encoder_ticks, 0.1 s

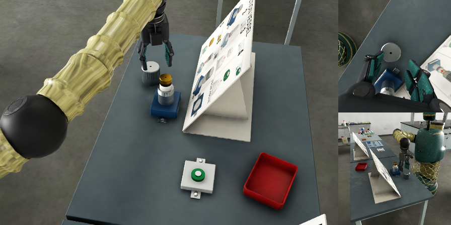R joints 110 -9 78 49 115 88 -32, 845 299 101, 4 6 -100, 100 -2 4, 63. Torso joints 401. Base. Camera 692 -585 794, 15 68 -72, 98 -22 0
3305,1940,2938,2609,3356,3049,1689,63,401,0,0,2048

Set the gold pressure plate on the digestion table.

3329,2016,2937,2692,3349,2967,1862,59,401,0,0,2048
